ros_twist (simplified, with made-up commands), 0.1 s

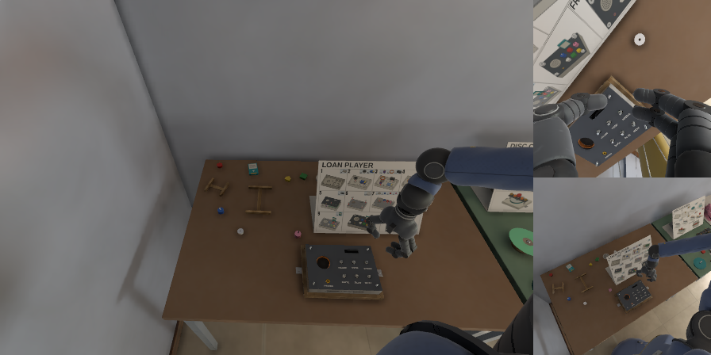R 461 -517 116, 0 0 -100, -90 -43 0, 38, tips 0 -34 161, 15 26 160, -15 26 160. Base. Camera 132 -28 924, 66 -15 -74, -23 -97 -1

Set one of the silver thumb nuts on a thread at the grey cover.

twist: {linear: {x: 0.009, y: -0.073, z: -0.011}, angular: {x: 0.01, y: 0.01, z: 0.34}}
gripper: {position: 0.033}
thumb: {thumb_x: 0.000, thumb_y: 0.000, thumb_z: 0.000}
index: {index_x: 0.000, index_y: 0.000, index_z: 0.000}
middle: {middle_x: 0.000, middle_y: 0.009, middle_z: 0.001}
cmd_vel: {linear: {x: 0.000, y: 0.000}, angular: {z: 0.00}}
